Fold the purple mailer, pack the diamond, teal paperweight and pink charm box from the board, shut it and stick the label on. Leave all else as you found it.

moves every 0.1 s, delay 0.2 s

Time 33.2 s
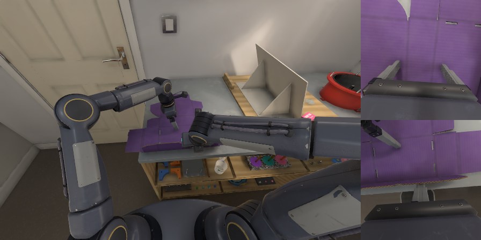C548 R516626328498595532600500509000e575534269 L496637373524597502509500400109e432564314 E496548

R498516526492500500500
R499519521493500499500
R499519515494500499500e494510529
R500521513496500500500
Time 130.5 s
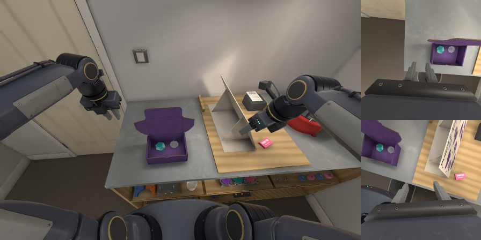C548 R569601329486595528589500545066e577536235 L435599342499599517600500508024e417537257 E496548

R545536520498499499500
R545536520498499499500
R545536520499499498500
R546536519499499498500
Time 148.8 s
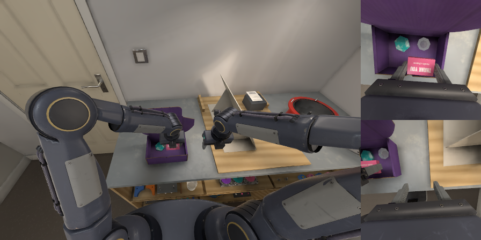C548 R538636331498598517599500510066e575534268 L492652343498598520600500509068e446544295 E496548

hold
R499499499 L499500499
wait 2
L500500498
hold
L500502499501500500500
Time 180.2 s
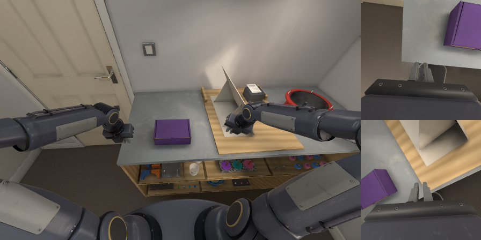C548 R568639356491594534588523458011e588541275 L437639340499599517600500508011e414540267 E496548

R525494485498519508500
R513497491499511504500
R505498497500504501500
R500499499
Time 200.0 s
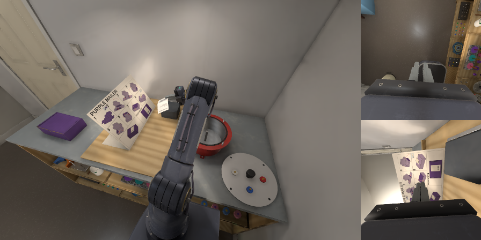C546 R476628422408532524531595493000e520563345 L376639205483598505526500596011e436541158 E425546

R464493450503488506500
R464493450502488506500
R464492449502488505500
R464493449502488505500
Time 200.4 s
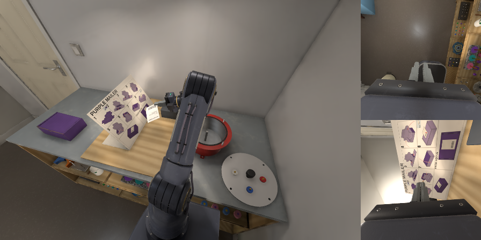C546 R462626403404524511524597501000e516557340 L376639205483598505526500596011e436541158 E426546

R464493449503488506500
R465493451503489506500
R464493449502489505500e495494494
R466493451502489505500
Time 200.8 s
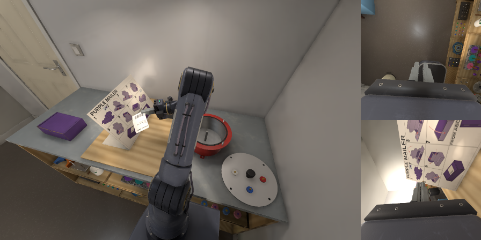C546 R449623385402518497517598506000e513552337 L376640205483598505526500596011e436541158 E425546

R467493451503489505500
R466493450503489505500
R466493451503489505500
R466493450502489506500
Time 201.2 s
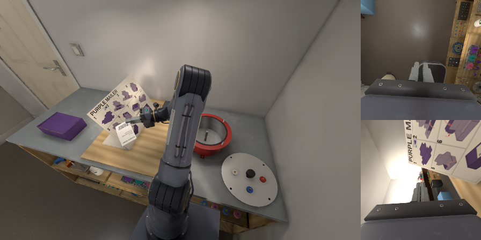C546 R432620362402509481507599513000e510550335 L376639205483598505526500596011e436541158 E425546

R467494451502489506500
R467494450502489505500
R467493451503489505500
R467493450503489505500e489511515
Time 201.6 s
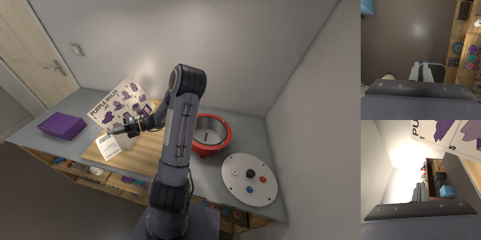C546 R420618344405503468498599516000e507550337 L376639205483598505526500596011e436541159 E426546

R467493451503489505500
R468494452502489505500
R468494453502489505500
R470494456502490505500
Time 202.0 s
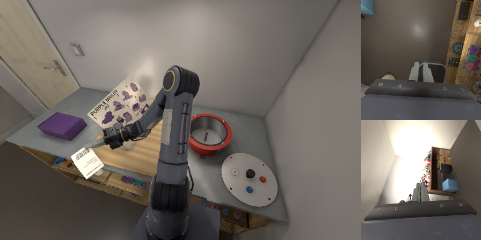C546 R404616321412498452487597519000e502554342 L376640205483598505526500596011e436541159 E426546

R476495464502492504500
R484496474502495503500
R493498487
R498499496
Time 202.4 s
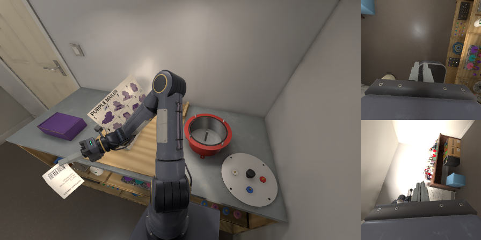C546 R393614305420494441478596519000e492561349 L376640205483598505526500596011e437541158 E425546

R501499500500500500500
R501499500
hold
B501502498
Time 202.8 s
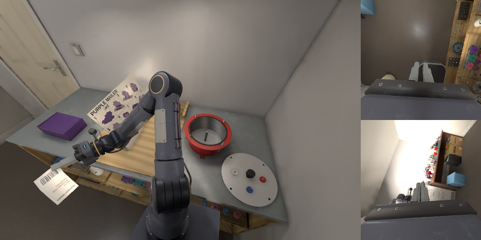C546 R389613300422493438476595520000e490562349 L376640205483598505526500596011e437541158 E425546

B504505494
B508510489
B511514484
B513518480
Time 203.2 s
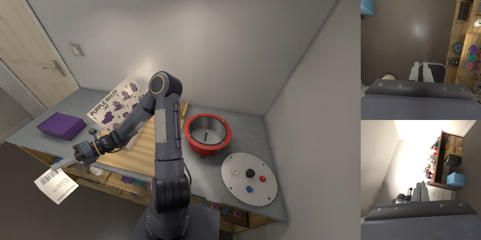C546 R389613300422493438476595520000e489562349 L376640205483598505526500596011e436541158 E425546

B517522475
B520526471
B523530466
B526533462
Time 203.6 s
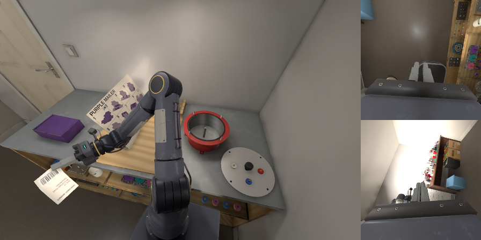C546 R389613300422493438476595520000e489562349 L376640205483598505526500596011e436541158 E425546

B528535459
B531539455
B534543450
B536545448
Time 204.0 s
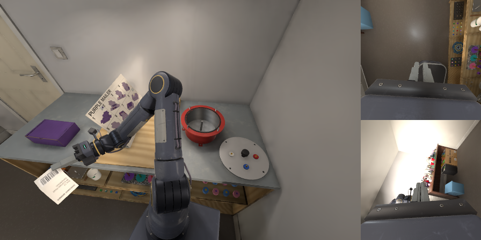C546 R389613301422493438476595520000e490562350 L376640205483599505526500596011e436541159 E425546

B539547445
B541549442
B543552439
B544554436
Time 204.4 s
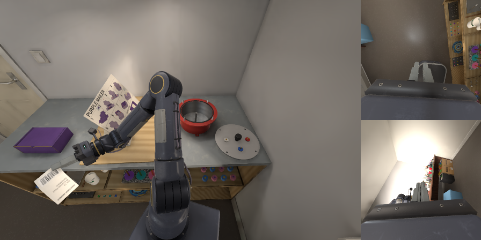C546 R389613301422493438476595520000e489562348 L376640205483598505526500596011e432541158 E425546

B546556435
B547557433
B548559432
B550560429
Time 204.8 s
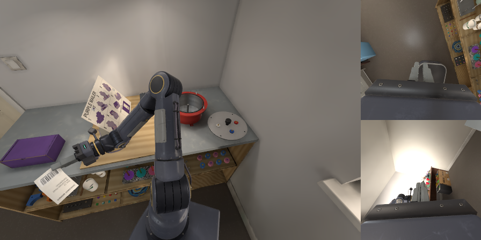C546 R389613301422493438476595520000e489562350 L376640205483598505526500596011e436541159 E425546

B551560429
B551560429
B550561429
B550560429
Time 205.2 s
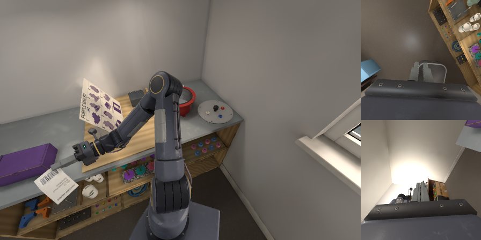C546 R389613301422493438476595520000e489562350 L376640205483598505526500596011e436541159 E425546

B551560428
B551560429
B550561429
B549559430
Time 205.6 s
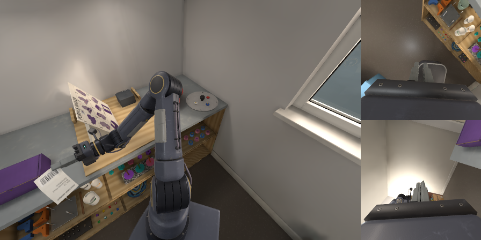C546 R389613301422493438476595520000e489562350 L376640205483598505526500596011e436541159 E425546

B548558432
B546555436
B545555436
B543552438
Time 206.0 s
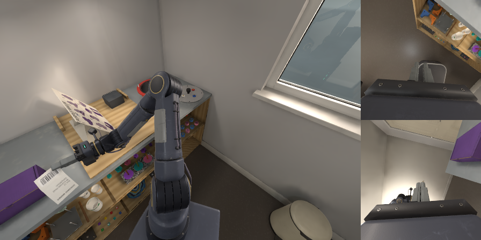C546 R389613301422493438476595520000e490562350 L376640205484599505526499596011e437541159 E426546

B540549443
B538546446
B536545448
B533541452
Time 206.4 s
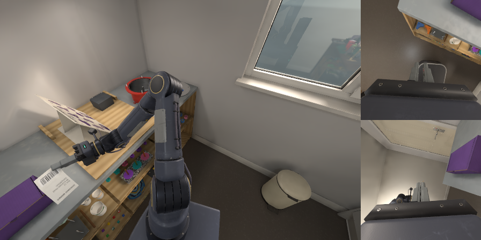C546 R390613301422493438476595520000e490562350 L376640205484599505526499596011e437541159 E426546

B531540454
B528536459
B526533462
B523528467
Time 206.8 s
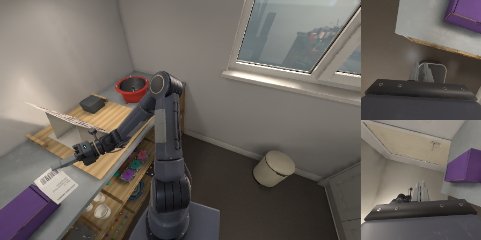C546 R390613301422493438476595520000e490562350 L376640205484599505526500596011e437541159 E426546

B519525471
B516521476
B513517481
B510513485
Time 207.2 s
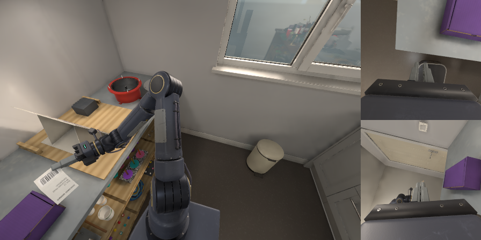C546 R390613300422493438476595520000e490562350 L376640205484599505526500596011e437541159 E426546

B507509489
B503505495
hold
hold
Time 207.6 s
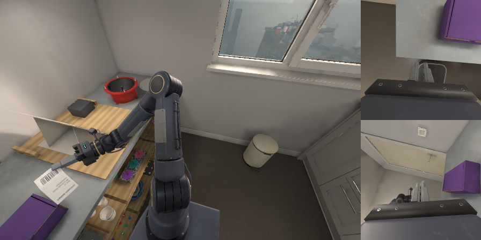C546 R390613301422493438476595520000e490562350 L376640205484599505526500596011e437541159 E426546

hold
hold
hold
hold
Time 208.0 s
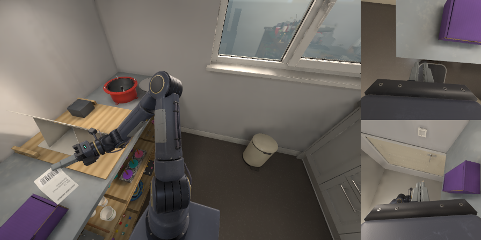C546 R390613300422493438476595520000e490562349 L376640205483598505526500596011e437541159 E425546

E502500
E515501
E540501
E573501
E606502
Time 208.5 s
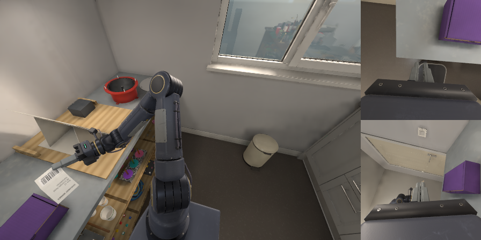C546 R390613302421493439477595520000e491562350 L376640207484599505527500596011e436541159 E426546

E633502
E652503
E659502
E655502
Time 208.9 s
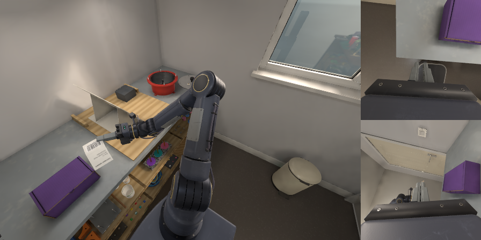C546 R423613337405493471485595527000e534562346 L376640253486598511560500580011e415541187 E447546

E639502
E614502
E580502
hold
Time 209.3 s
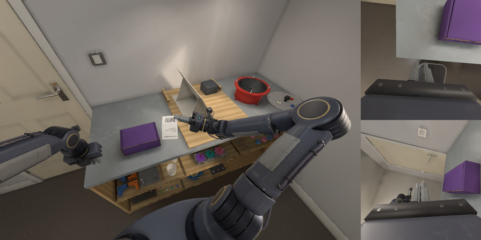C547 R504613363406493534504595530000e598562303 L416639324495599517596500528011e408541248 E484547

hold
hold
hold
hold
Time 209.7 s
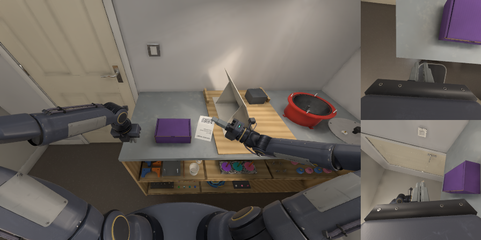C547 R540613358419493558512595528000e614562275 L444639344500598517600500501011e416541273 E499547

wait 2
R491499507502498500500 L502501509
R481499517503495500500 L504503521
R470500529505492499500 L506507536500501500500
R464501535506490499500 L508508545
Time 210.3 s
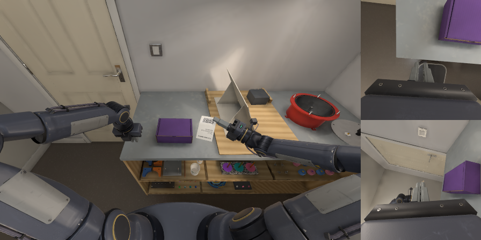C547 R540613357419493559513595528000e615563275 L445639345500598517600500501011e416541275 E500547

R462507537507489499500 L509508547500502500500
R462516536507489499500 L508507545
R464526534506490499500 L507506536
R467533530505492499500 L505504525
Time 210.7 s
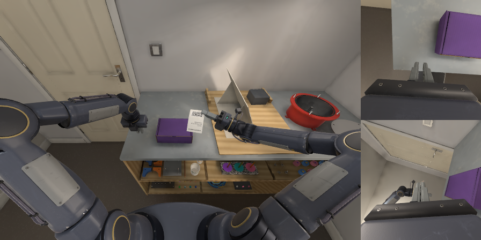C547 R526614372412489546508592538000e614574293 L449642363501599517600500499011e417548291 E500547

R469537528505492499500 L502502512
R472536525505493499500 L500500503
R479528519504494500500
R485520513502496500500
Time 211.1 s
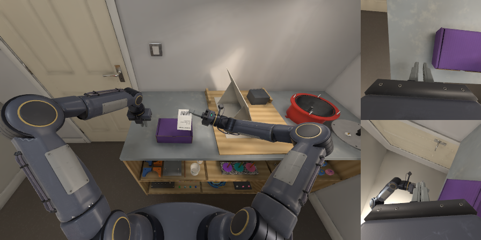C547 R513625384407487534504589545000e605591313 L451645374501599517600500498011e419554300 E500547

R492511507
R497503502
hold
hold
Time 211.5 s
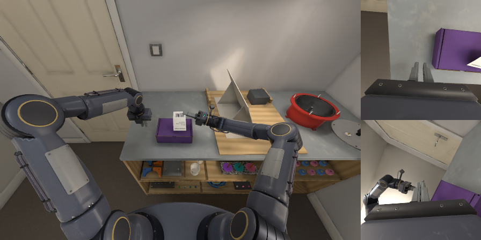C547 R505636391404486526501587550000e598601321 L451645374501599517600500498011e419554300 E500547

hold
hold
R501499499501500500500
hold
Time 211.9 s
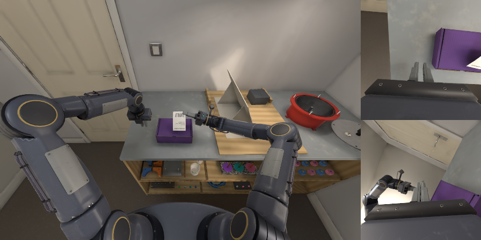C547 R505636392404486526501587550000e598601322 L451645374501599517600500498011e419554300 E500547

R501499499
hold
hold
R502509498
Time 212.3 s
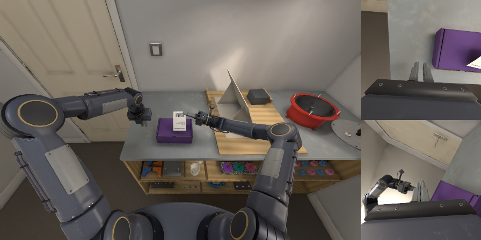C547 R505636392404486526501586550000e598601321 L451645374501599517600500498011e419554300 E500547

R503520497499500500500
R503526498496501500500
R501523501494501500500
R501522504492500500500
R500518505490500500500
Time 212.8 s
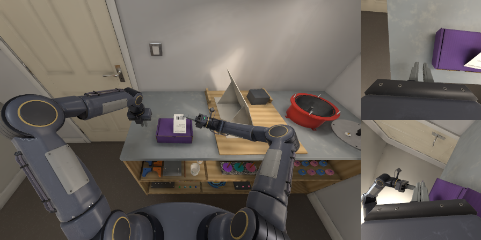C547 R506643391405487527501588548000e598605322 L451645374501599517600500498011e419554300 E500547

R500513506488500500500
R500506505487500500500
R500502503491500500500
hold
